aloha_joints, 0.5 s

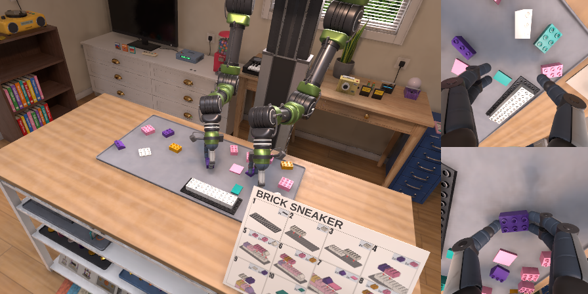R joints -12 11 95 15 -71 158, 562 -89 893, -2 -1 -100, -83 -56 2, 44, tips 0 -31 146, 12 30 147, -12 30 147. L joints -13 26 85 -26 -83 -139, 636 133 953, -4 -2 -100, 85 52 -4, 77, tips 0 47 146, 12 -47 147, -12 -46 147. Torso joints 667. Base. Camera 1371 286 1662, -73 -30 -61, -43 90 8
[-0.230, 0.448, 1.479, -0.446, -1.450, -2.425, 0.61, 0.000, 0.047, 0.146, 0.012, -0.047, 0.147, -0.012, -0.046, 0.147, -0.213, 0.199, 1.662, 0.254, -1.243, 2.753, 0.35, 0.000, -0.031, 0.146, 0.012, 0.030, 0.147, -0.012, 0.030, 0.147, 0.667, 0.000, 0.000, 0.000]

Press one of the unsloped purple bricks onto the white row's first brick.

[-0.142, 0.239, 1.751, -0.708, -1.865, -1.901, 0.61, 0.000, 0.048, 0.146, 0.012, -0.046, 0.147, -0.012, -0.046, 0.147, -0.133, 0.295, 1.617, 0.644, -1.510, 1.946, 0.21, 0.000, -0.004, 0.136, 0.012, 0.008, 0.140, -0.012, 0.009, 0.140, 0.667, 0.000, 0.000, 0.000]
